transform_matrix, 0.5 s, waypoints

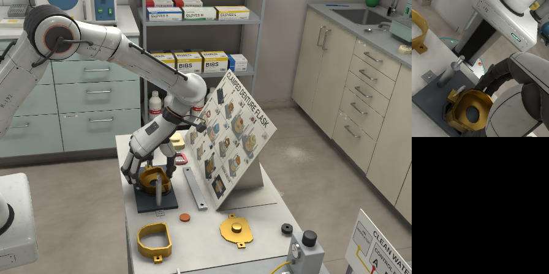R 532 76 43, 7 3 -100, -100 -4 -7, 77, tips 22 17 177, 33 115 178, 9 115 178, -14 57 89, -30 56 80. Base. Camera 225 -909 824, 37 77 -52, 91 -40 6
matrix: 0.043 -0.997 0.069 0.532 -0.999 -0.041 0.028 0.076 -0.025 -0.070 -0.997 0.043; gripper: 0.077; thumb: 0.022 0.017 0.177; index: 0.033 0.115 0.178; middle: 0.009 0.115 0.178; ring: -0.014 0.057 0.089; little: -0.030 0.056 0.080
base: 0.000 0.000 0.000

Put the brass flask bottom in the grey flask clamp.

matrix: -0.159 -0.987 -0.001 0.532 -0.987 0.159 0.007 0.077 -0.006 0.002 -1.000 0.055; gripper: 0.062; thumb: 0.024 0.058 0.169; index: 0.032 0.092 0.175; middle: 0.009 0.092 0.173; ring: -0.014 0.058 0.083; little: -0.030 0.058 0.075
